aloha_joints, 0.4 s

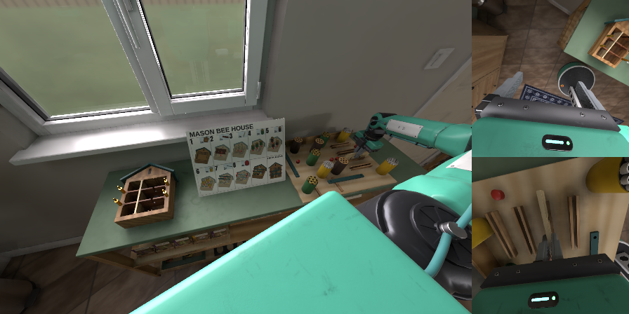R joints 97 96 -124 64 -78 65 -109, 316 -860 54, 0 0 -100, -96 27 0, 5. L joints -12 119 22 97 119 -94 17, 491 505 443, 0 0 -100, 0 -100 0, 110. Torso joints 648. Base. Head -28 48. Camera 122 -39 657, 59 -32 -74, -48 -88 0
[-0.217, 2.075, 0.388, 1.697, 2.077, -1.634, 0.297, 1.00, 1.699, 1.675, -2.173, 1.110, -1.357, 1.140, -1.901, 0.05, 0.648, 0.000, 0.000, 0.000, -0.497, 0.835]

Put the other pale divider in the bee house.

[-0.215, 2.079, 0.391, 1.690, 2.082, -1.641, 0.294, 1.00, 1.732, 1.751, -1.962, 1.194, -1.510, 1.340, -1.851, 0.00, 0.643, 0.000, 0.000, 0.000, -0.496, 0.835]
